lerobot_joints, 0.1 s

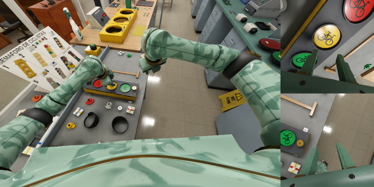R joints 78 25 -77 111 100 -127 -77, 472 -85 235, 40 -7 -92, 30 -93 20, 42. L joints 42 30 -46 101 73 -103 3, 514 154 111, 34 -16 -93, 92 27 29, 42. Torso joints 427. Base. Camera 108 -4 590, 53 -3 -85, -6 -100 0
{"right_j1.pos": 77.9, "right_j2.pos": 25.1, "right_j3.pos": -76.5, "right_j4.pos": 111.1, "right_j5.pos": 99.8, "right_j6.pos": -126.9, "right_j7.pos": -76.8, "right_grip.pos": 38, "left_j1.pos": 42.2, "left_j2.pos": 29.8, "left_j3.pos": -45.7, "left_j4.pos": 100.5, "left_j5.pos": 72.6, "left_j6.pos": -103.2, "left_j7.pos": 2.5, "left_grip.pos": 38, "t1.pos": 427.4, "forward.pos": 0.0, "left.pos": 0.0, "turn_left.pos": 0.0}

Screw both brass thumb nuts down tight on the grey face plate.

{"right_j1.pos": 72.4, "right_j2.pos": 18.5, "right_j3.pos": -74.3, "right_j4.pos": 101.1, "right_j5.pos": 99.7, "right_j6.pos": -125.2, "right_j7.pos": -98.7, "right_grip.pos": 38, "left_j1.pos": 42.4, "left_j2.pos": 30.2, "left_j3.pos": -41.6, "left_j4.pos": 96.8, "left_j5.pos": 76.9, "left_j6.pos": -107.1, "left_j7.pos": 25.0, "left_grip.pos": 38, "t1.pos": 426.9, "forward.pos": 0.0, "left.pos": 0.2, "turn_left.pos": 0.0}
